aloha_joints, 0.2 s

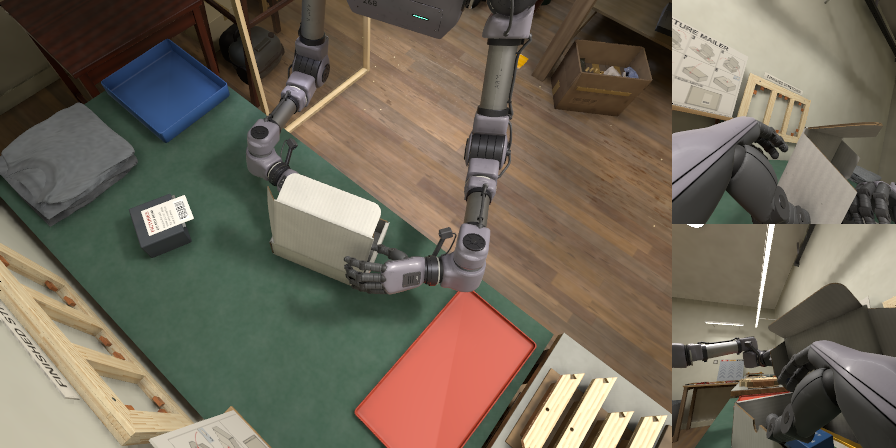R joints 4 -1 98 89 -70 -43, 462 2 108, -5 90 -43, 63 36 69, 40, tips 16 21 124, 23 76 125, 5 76 125, -13 77 122, -34 76 110. L joints 28 15 78 95 -74 -20, 589 132 173, -16 -89 -43, -81 36 -45, 75, tips 16 -2 124, 25 -92 125, 5 -92 125, -15 -92 122, -37 -90 108. Torso joints 478. Base. Camera 935 187 1047, -41 -14 -90, -39 92 3
[0.482, 0.261, 1.359, 1.655, -1.288, -0.357, 0.78, 0.016, -0.002, 0.124, 0.025, -0.092, 0.125, 0.005, -0.092, 0.125, -0.015, -0.092, 0.122, -0.037, -0.090, 0.108, 0.071, -0.022, 1.702, 1.550, -1.217, -0.751, 0.42, 0.016, 0.021, 0.124, 0.023, 0.076, 0.125, 0.005, 0.076, 0.125, -0.013, 0.077, 0.122, -0.034, 0.076, 0.110, 0.478, 0.000, 0.000, 0.000]

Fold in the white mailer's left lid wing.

[0.503, 0.301, 1.318, 1.699, -1.302, -0.377, 0.70, 0.015, -0.002, 0.124, 0.024, -0.083, 0.125, 0.005, -0.083, 0.125, -0.014, -0.083, 0.122, -0.034, -0.078, 0.109, 0.066, -0.013, 1.676, 1.578, -1.218, -0.794, 0.58, 0.005, 0.006, 0.121, 0.023, 0.076, 0.125, 0.005, 0.076, 0.125, -0.014, 0.077, 0.122, -0.034, 0.076, 0.110, 0.477, 0.000, 0.000, 0.000]
